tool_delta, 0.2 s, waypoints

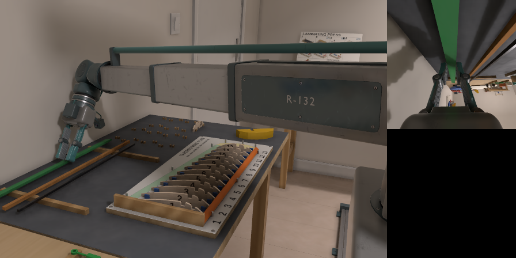R -325 366 950, -21 83 -51, 92 0 -39, 19. Camera 397, 1 29 96, 100 -2 0

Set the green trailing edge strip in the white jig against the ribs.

R484519463500500499481
